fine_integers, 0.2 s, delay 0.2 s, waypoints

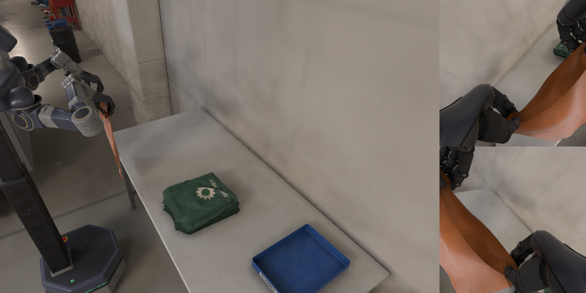R 391 -95 486, 3 1 -100, 97 26 3, 3, tips 18 42 122, 20 60 126, 4 60 126, -13 52 122, -28 55 109. L 391 110 503, 3 -1 -100, -97 26 -3, 0, tips 19 -47 121, 19 -62 126, 4 -56 125, -13 -52 121, -27 -54 109. Base. Camera 215 -1534 1231, 41 70 -59, 86 -51 -1
39126,-9529,48577,19003,24744,400,297,1764,4210,12211,1984,6038,12571,386,5976,12587,-1267,5240,12192,-2782,5450,10893,39104,11012,50263,-18993,24783,-426,0,1879,-4743,12127,1948,-6249,12639,408,-5631,12458,-1270,-5221,12145,-2720,-5404,10891,0,0,0

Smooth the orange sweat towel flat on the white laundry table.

39123,-9528,48588,19010,24739,399,0,1966,6899,10787,2010,3995,11759,441,4899,12055,-1263,5211,12184,-2768,5544,10895,39175,11076,50205,-18997,24783,-421,0,1903,-7042,10811,1967,-3911,11710,440,-4902,12126,-1271,-5215,12145,-2713,-5401,10892,47,0,0
